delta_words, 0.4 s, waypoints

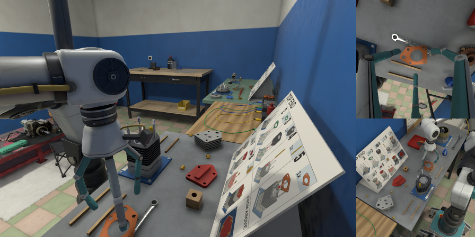R -140 325 305, 2 100 -2, -56 0 -83, 97, tips 0 -55 200, 47 27 200, -47 27 200. Camera 392, -1 36 93, 100 2 0

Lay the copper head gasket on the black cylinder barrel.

R right 1 down 52 near 4 tipnear 1 ccw 2 tipright 1 open 1t500500500i501500500m499500500
